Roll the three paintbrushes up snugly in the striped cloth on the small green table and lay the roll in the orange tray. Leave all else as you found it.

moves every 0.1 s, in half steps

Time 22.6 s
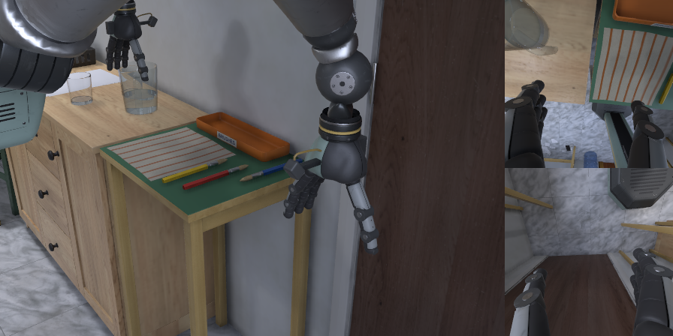C527 R528615425499600499436500577126t500425645i523574647m500574647r477574647e487498379 L416604604499600500565500424126t500576645i523426647m500426647r477426647e348505585

R497498499 L497498499
R497492499 L497492499
R497480499e502482503 L497480499e504482500
R499466498e505466504 L497466499e505468501
R499460498e505460504 L499462498e505462501
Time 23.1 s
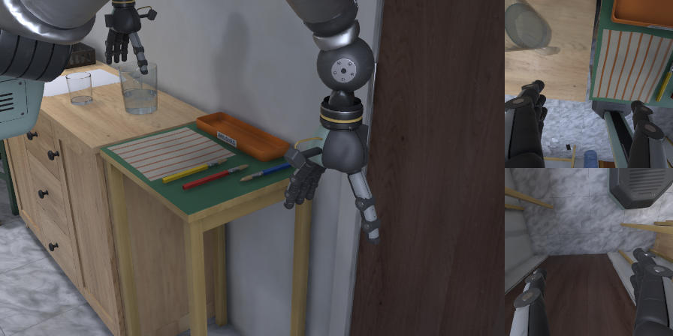C527 R528610425499600499436500577126t500425645i523574647m500574647r477574647e487494379 L416598604499600500564500424126t500576645i523426647m500426647r477426647e348500585

R496470498e505470504 L497470499e505470501
R497484499e503484505 L497484499e505484501
hold
hold
hold
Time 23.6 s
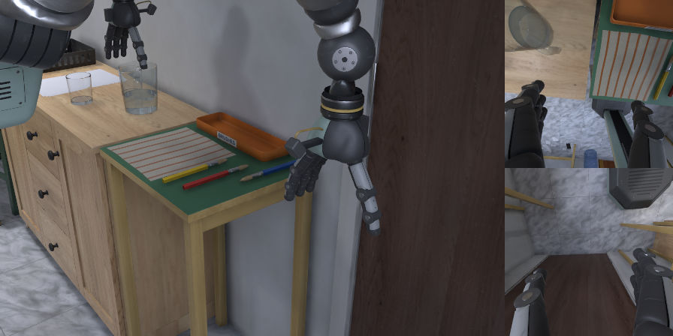C527 R528607425499600499436500577126t500425645i523574647m500574647r477574647e487490379 L416596604499600500565500424126t500576645i523426647m500426647r477426647e348496585

hold
hold
L497498499
L494498501500496500500
L488496507500492500500
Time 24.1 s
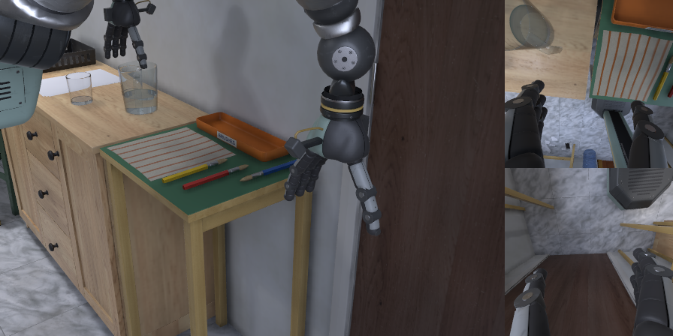C527 R528607425499600499436500577126t500425645i523574647m500574647r477574647e487490379 L415595604499600500566500425126t500576645i523426647m500426647r477426647e348496585

L478494511501490497500
L471494513501486497500e476498498
L465494516499482498500e475496497
L462494518498478497500e472498496
L456496520498474497500e463502497
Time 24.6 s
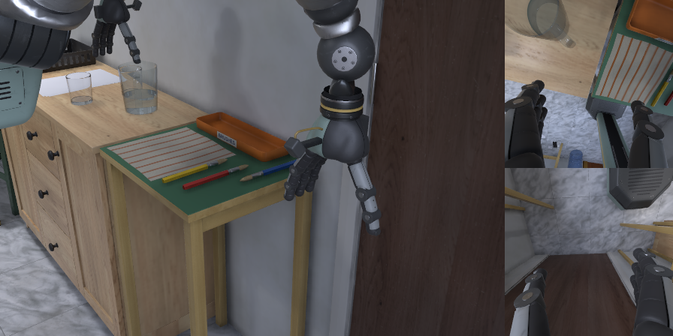C527 R528607425499600499436500577126t500425645i523574647m500574647r477574647e487490379 L408594608501600499576498435126t500576645i523426647m500426647r477426647e340496585

L450498518498470497500e456506496
L447500516497468495500e453508496
L443504514494464494500e447510494
L442508509494462494500e446516493
L444514504491460494500e444522492
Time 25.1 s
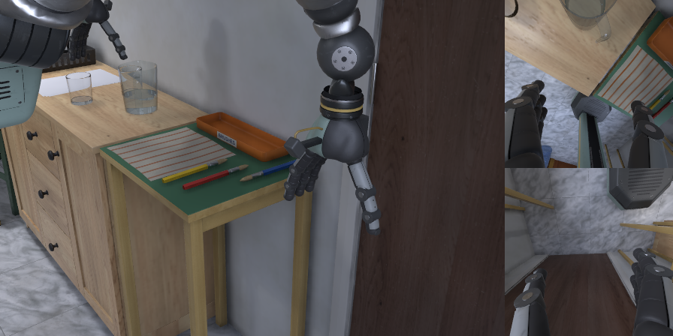C527 R528607425499600499436500577126t500425645i523574647m500574647r477574647e487489379 L393596613508600496594491466126t500576645i523426647m500426647r477426647e325499584

L445518498489458493500e441528491
L448524492486458492500e441536491
L454532481482456490500e443544490
L465538472479456489500e447550490
L477542462476458491500e454560493
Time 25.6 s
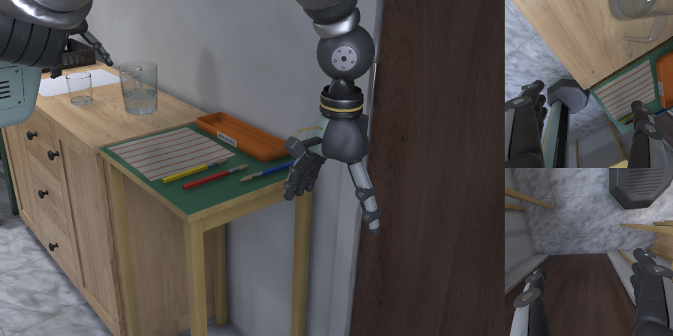C527 R527607425499600499436500577126t500425645i523574647m500574647r477574647e487489380 L381605608520597485598481509126t500576645i523426647m500426647r477426647e308511581

R499498498 L490548452473460491500e458566493
L503548444470462490500e463572492
L519548435468464489500e473578493
L536548424464468491500e483582499
Re501502502 L552544412462472491500e496590500
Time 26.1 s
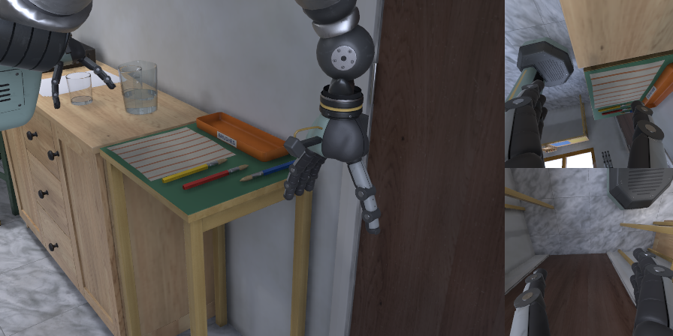C527 R527607425499600499436500577126t500425645i523574647m500574647r477574647e487490380 L387618590536587465586483547126t500576645i523426647m500426647r477426647e299532579

L564536405461476493500e507596503
L575526408464482494500e522592505
L577522411467486496500e533590508
L578512424474488499500e541572510
L580508431479492504500e553566514
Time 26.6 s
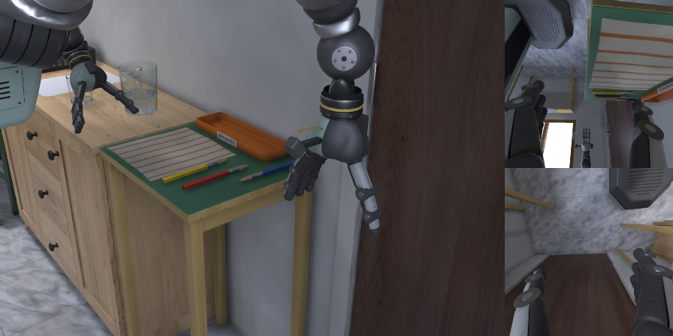C527 R528607425499600499436500577126t500425645i523574647m500574647r477574647e487490380 L408624566545572447577498563126t500576645i523426647m500426647r477426647e305555581

L581500437483496503500e564556517
L580494435486498504500e570546518
L579492433490500506500e577538519
L573488432494502509500e582528520
L572484430496504509500e590518520
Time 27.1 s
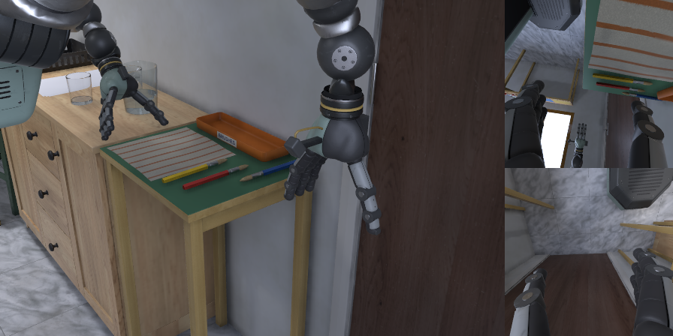C527 R528607425499600499436500577126t500425645i523574647m500574647r477574647e487489380 L430622548540569440577510563126t500576645i523426647m500426647r477426647e324567585

L566482432498506508500e594506520
L560482433501508509500e593494518
L551482438506508510500e594486516
L546482441510508513500e594478513
L539484446512506512500e592468509
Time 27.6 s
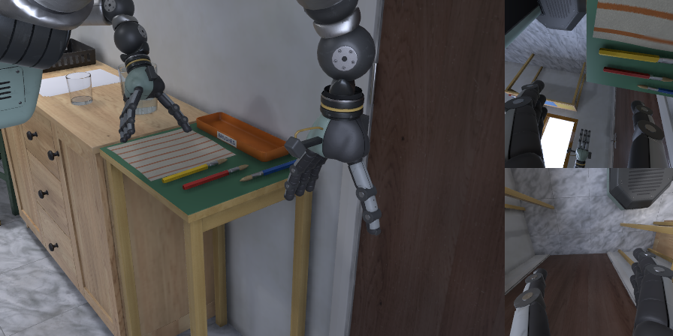C527 R528607425499600499436500577126t500425645i523574647m500574647r477574647e487489379 L445618530528576441580515558126t500576645i523426647m500426647r477426647e350564590

L533486454516506511500e587460505
L528488462518506510500e584452503
L523490469521504511500e583446498
L519492477524502509500e580444493
L514494484526502508500e569440491
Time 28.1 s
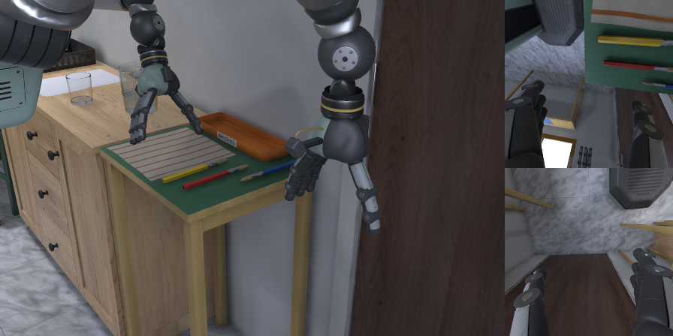C527 R528607425499600499436500577126t500425645i523574647m500574647r477574647e487490379 L452616522518588457581511557126t500576645i523426647m500426647r477426647e373551590

L510496494526500508500e563438488
L508494502525498506500e559436485
L507494508526498505500e553440484
L507494512525498503500e548440478
L506492517525496503500e544444476
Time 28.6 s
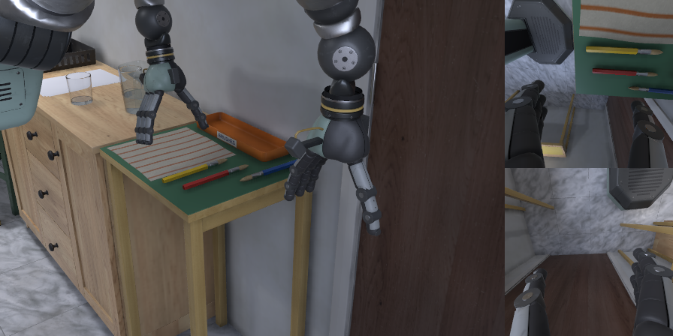C527 R528607425499600499436500577126t500425645i523574647m500574647r477574647e487490379 L455615524514597480580501560126t500576645i523426647m500426647r477426647e388534585

L506492522524496502500e536446478
L505494523523496500500e534452475
L506488525523496500500e527452479
L503490524519496500500e523458479
L502490522516496500500e520462479
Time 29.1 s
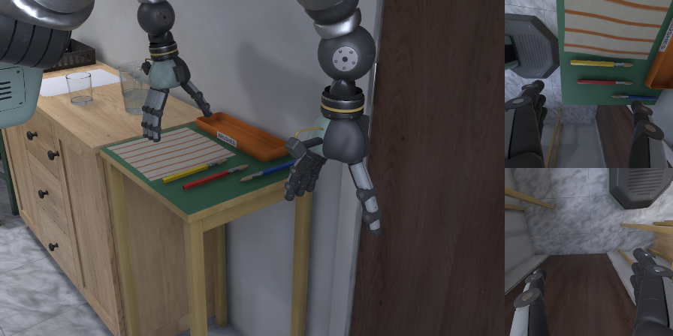C527 R528607425499600499436500577126t500425645i523574647m500574647r477574647e487489379 L457613531514599501577488562126t500576645i523426647m500426647r477426647e395521579

L501490521516496500500e516468483
L501490521515496498500e512474486
L500492516511498498500e511478487
L500494512507498500500e511482487
L498494508506498499500
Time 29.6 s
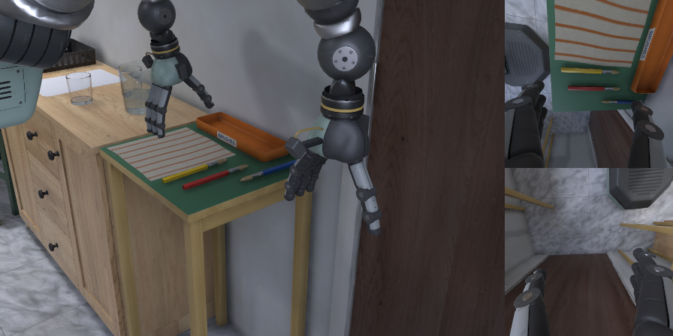C527 R528607425499600499436500577126t500425645i523574647m500574647r477574647e487489379 L458612536515598512575481563126t500576645i523426647m500426647r477426647e398513575

L498496504
hold
hold
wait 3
L495498499
hold
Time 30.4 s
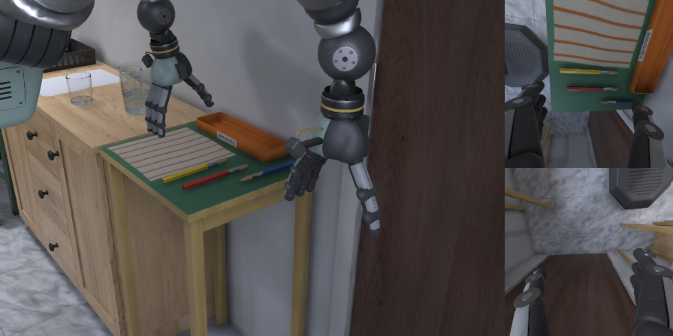C527 R528607425499600499436500577126t500425645i523574647m500574647r477574647e487489379 L458611536515598513575480563126t500576645i523426647m500426647r477426647e398513575

L496498500
hold
hold
B500502500
B500510498
B500523496
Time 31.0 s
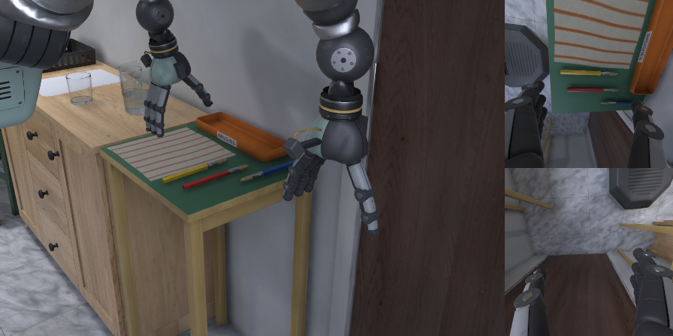C527 R526608426499600500436499577126t500425645i523574647m500574647r477574647e486489380 L457611538515598513576480562126t500576645i523426647m500426647r477426647e397513576

B500536494
B500548492
B500555491
B500560490
B500558490
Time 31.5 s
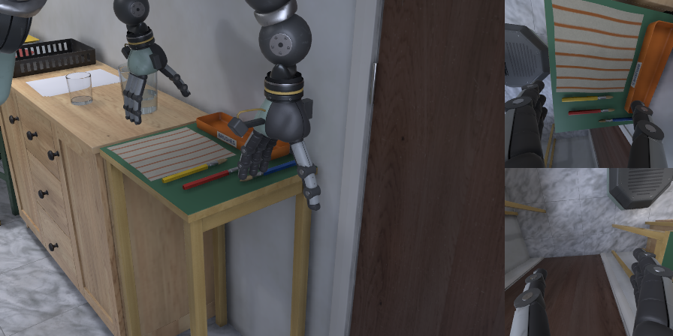C527 R506607444499600499439500579126t500425645i523574647m500574647r477574647e467489397 L440611558516598512577480560126t500576645i523426647m500426647r477426647e384513596

B501555491
B501548492
B500537494
B500524496
B500511498
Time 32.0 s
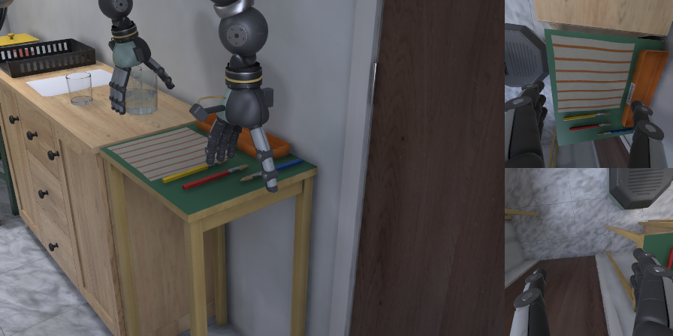C527 R493607457500600499441501580126t500425645i523574647m500574647r477574647e451489413 L430611573517598511579480558126t500576645i523426647m500426647r477426647e374513614

hold
hold
hold
hold
L492498507500500500500
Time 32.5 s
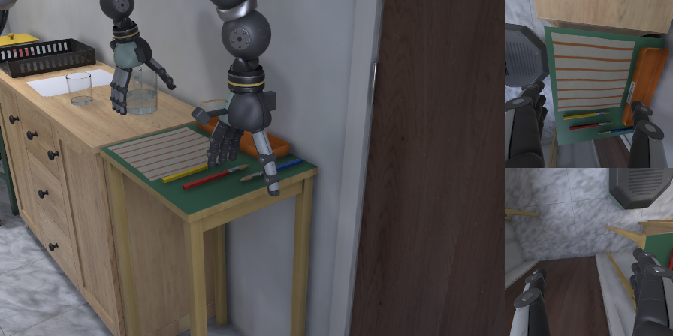C527 R494607456499600500441500581126t500425645i523574647m500574647r477574647e451489413 L431611571516598512579480558126t500576645i523426647m500426647r477426647e374513614

hold
hold
hold
hold
hold
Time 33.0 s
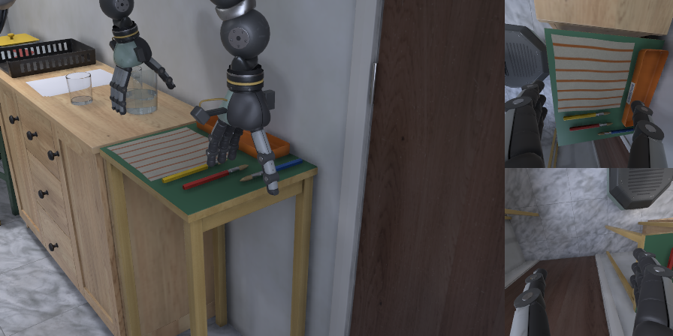C527 R494607456499600499441500580126t500425645i523574647m500574647r477574647e450489413 L430611572516598512579480558126t500576645i523426647m500426647r477426647e374512614

Ri500504498r500504498
Ri500513494r500513494
Ri500518490r500518490
Ri500523485r500523485
Ri500516489r500516489
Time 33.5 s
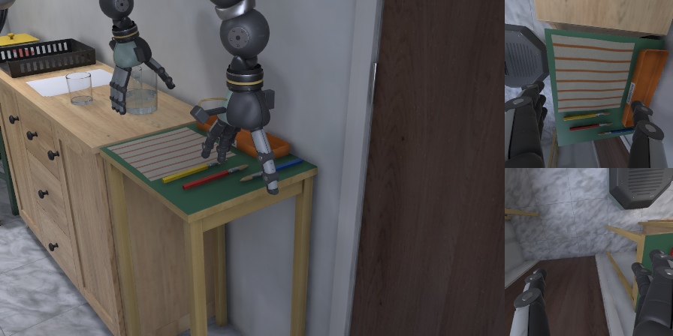C527 R494607456499600499441500580126t500425645i523595635m500574647r477595635e450489413 L430611572516598512579480558126t500576645i523426647m500426647r477426647e374512614

Ri500512492r500512492
Ri500505496r500505496
hold
hold
Ri500504497r500504497
